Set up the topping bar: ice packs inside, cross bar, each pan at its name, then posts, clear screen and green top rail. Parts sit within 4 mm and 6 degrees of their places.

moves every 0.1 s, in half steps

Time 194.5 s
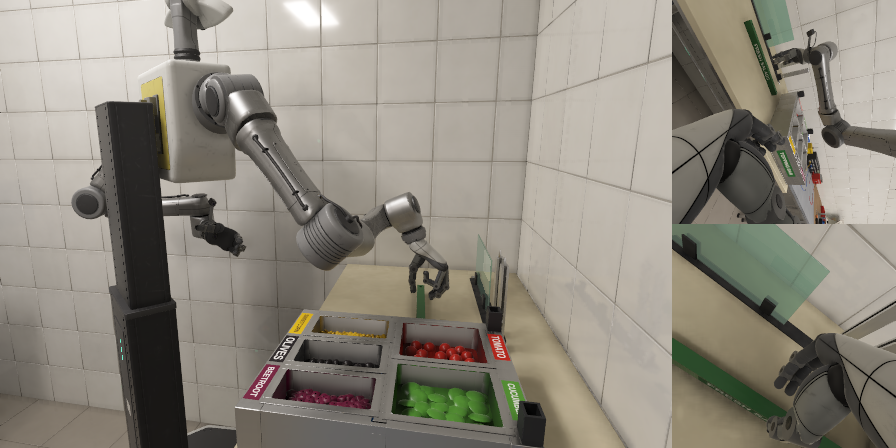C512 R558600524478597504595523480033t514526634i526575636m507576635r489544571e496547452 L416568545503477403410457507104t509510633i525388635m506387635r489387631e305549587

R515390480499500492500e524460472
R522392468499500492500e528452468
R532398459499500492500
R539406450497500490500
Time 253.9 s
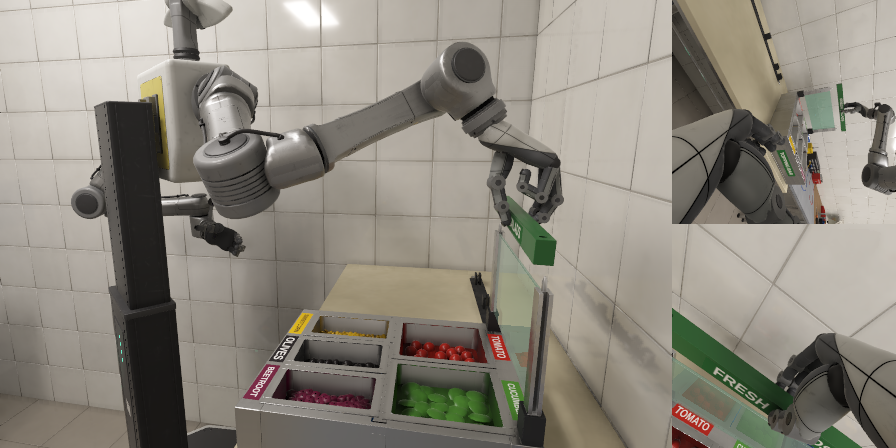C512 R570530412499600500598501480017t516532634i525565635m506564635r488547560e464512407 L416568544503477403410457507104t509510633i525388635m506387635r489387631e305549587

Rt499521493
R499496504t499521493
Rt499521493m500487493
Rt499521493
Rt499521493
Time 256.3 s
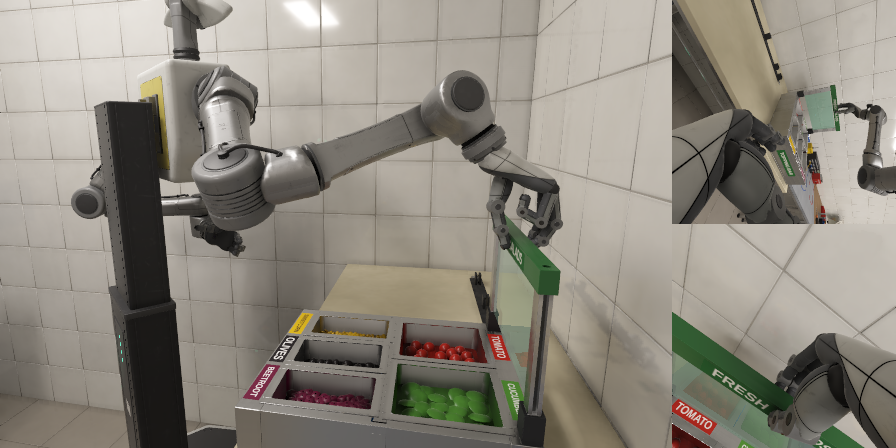C512 R571539412500600500598500481018t515531634i525565635m507565635r488547560e462517408 L416568544503477403410457507104t509510633i525388635m506387635r489387631e305549587

hold
Rt500500499i500501500m500501500
R498498502t500500499i500501500
Rt499496500i500505500m500505500
Rt499492500i500510500m500510500r500498505
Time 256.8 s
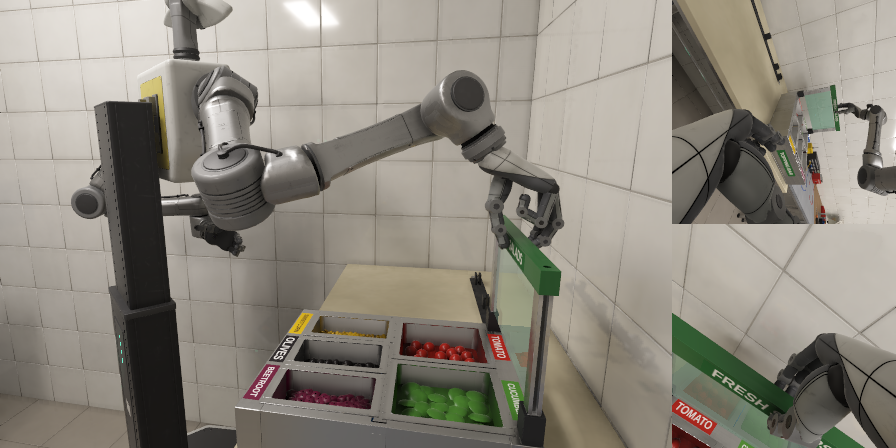C512 R571539412500600500598500481026t515527634i526569635m507569635r488547560e462517408 L416568544503477403410457507104t509510633i525388635m506387635r489387631e305549587

Rt498490500i500512500m500513500r501497507
Rt499493500i500510500m500510500r501497507
Rt500498500r500499506
hold
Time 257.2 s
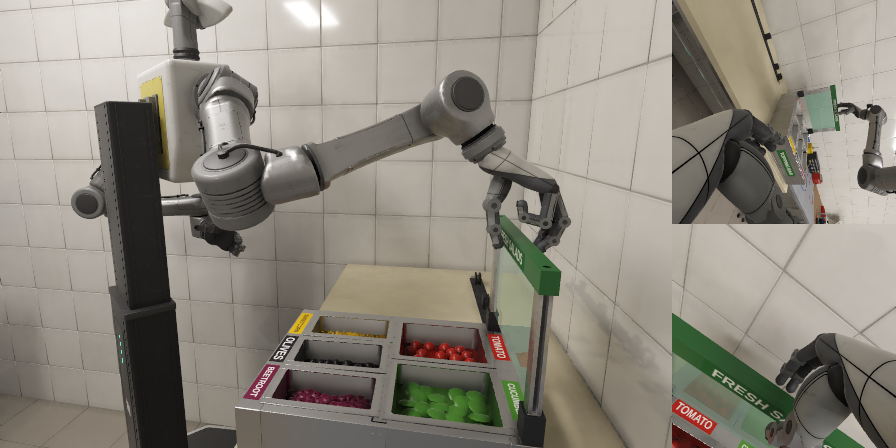C512 R571539412500600500598500481045t514520634i526581635m507581636r489544569e462517408 L416568544503477403410457507104t509510633i525388635m506387635r489387631e305549587

Rr500500503
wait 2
R498494502
R498480502
R496456503
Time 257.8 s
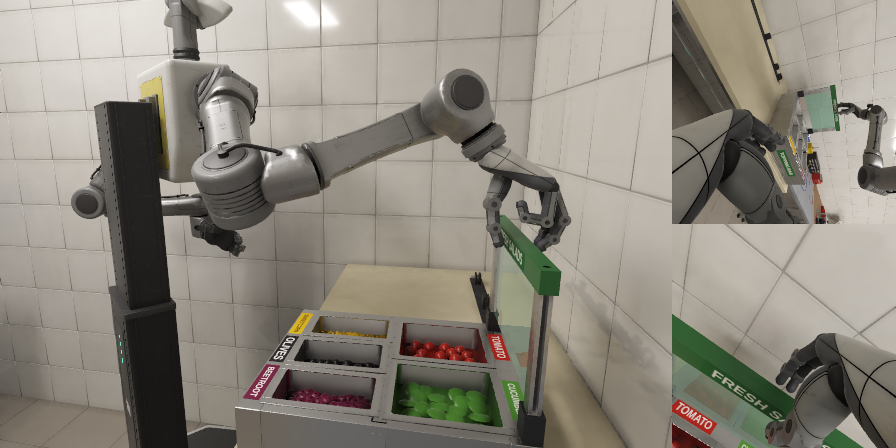C512 R571538412500600500598500481045t514520634i526581635m507581636r489544571e463516408 L416568544503477403410457507104t509510633i525388635m506387635r489387631e305549587

R489434506500498502500
R475418508501496504500
R457420510501492506500
R438434515501490510500
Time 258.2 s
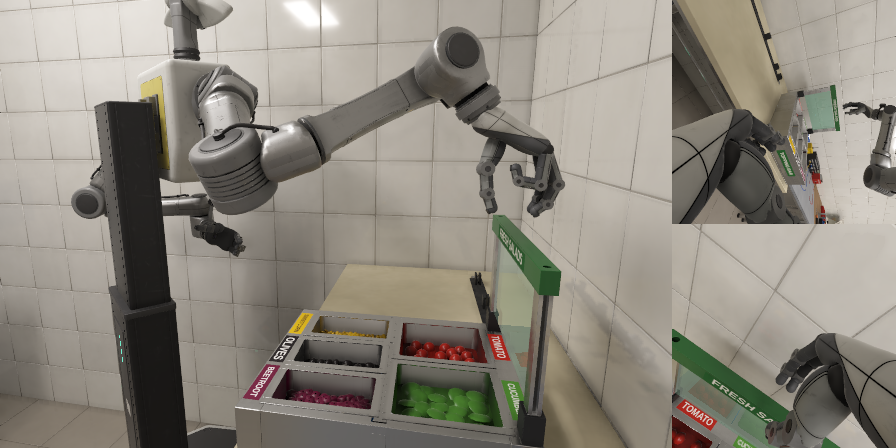C512 R566524413498600500599502484045t514520634i526581635m507581636r489544571e463510406 L416568544503477403410457507104t509510633i525388635m506387635r489387631e305549587

R422454518502488512500
R412470519502488512500
R408478520502488512500
R406482522502488512500
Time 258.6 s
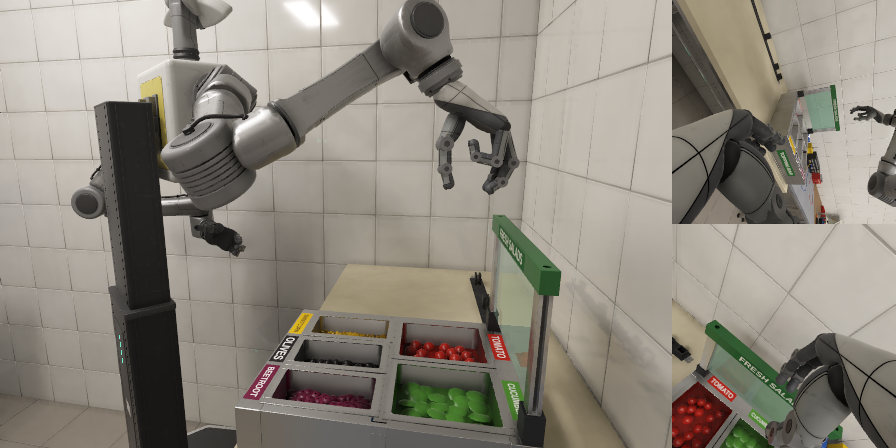C512 R549516416491600501599509492045t514520634i526581635m507581636r489544571e454508403 L416568544503477403410457507104t509510633i525388635m506387635r489387631e305549587

R412486521500490512500
R424488517
R447492514501498504500
R473496508
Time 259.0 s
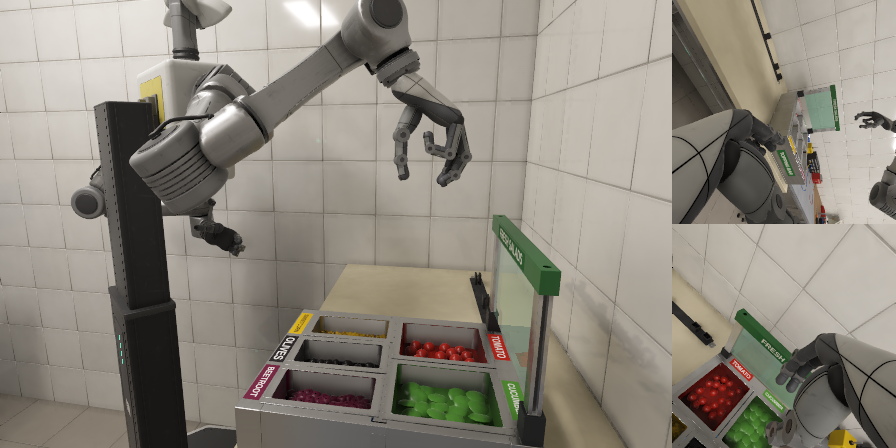C512 R533514420487599500599513497045t514520634i526581635m507581636r489544571e445509403 L416568544503477403410457507104t509510633i525388635m506387635r489387631e305549587

hold
hold
R502498502
hold
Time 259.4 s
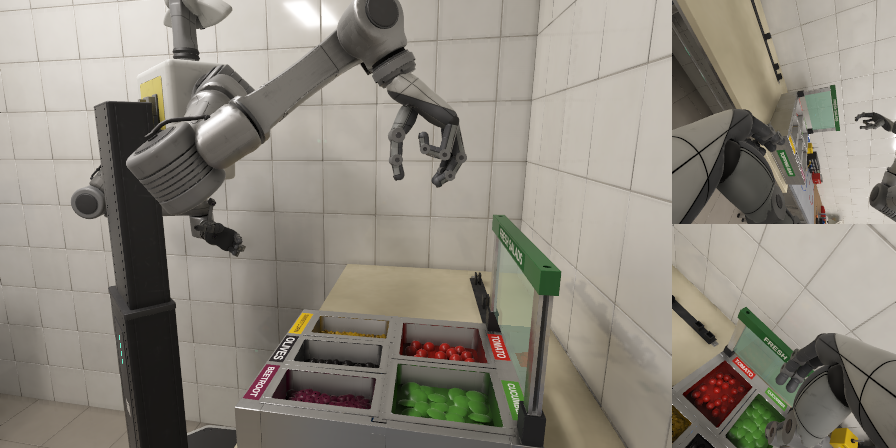C512 R532514420486599500599514497045t514520634i526581635m507581636r489544571e444510403 L416568544503477403410457507104t509510633i525388635m506387635r489387631e305549587

hold
hold
hold
hold
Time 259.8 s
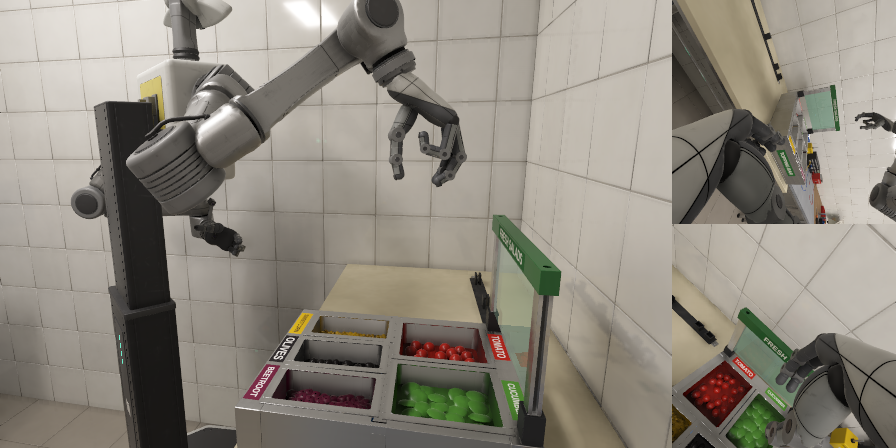C512 R532514420486599500599514497045t514520634i526581635m507581636r489544571e444509403 L416568544503477403410457507104t509510633i525388635m506387635r489387631e305549587

hold
hold
hold
hold
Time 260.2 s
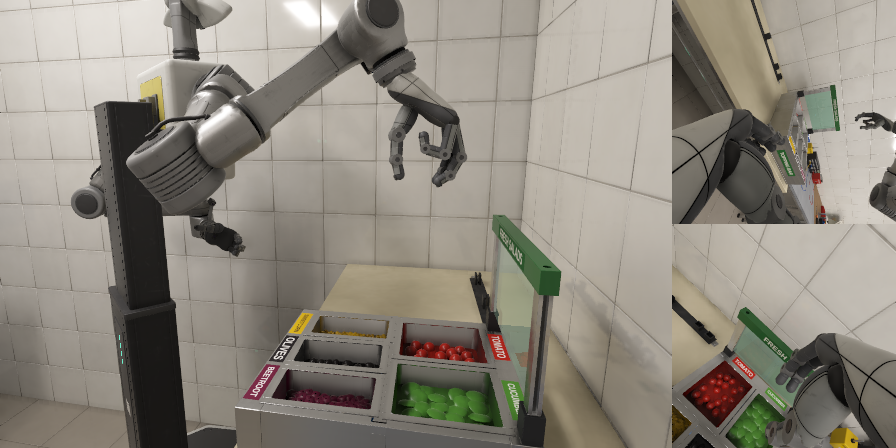C512 R532514420486599500599514497045t514520634i526581635m507581636r489544571e444509403 L416568544503477403410457507104t509510633i525388635m506387635r489387631e305549587

done
